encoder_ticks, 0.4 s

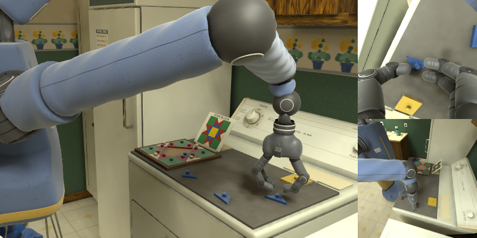R joints 120 42 -125 103 -72 18 14, 772 -317 46, -1 0 -100, -68 73 1, 24, tips 0 -24 158, 15 23 160, -15 22 160. Torso joints 646. Base. Camera 153 -1168 523, 33 91 -25, 94 -33 1
3408,2531,630,3217,1225,2251,2202,24,0,-24,158,15,23,160,-15,22,160,646,0,0,2048

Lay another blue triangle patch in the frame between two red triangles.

3391,2531,630,3218,1235,2236,2206,15,0,-20,158,15,18,160,-15,17,160,646,0,0,2048
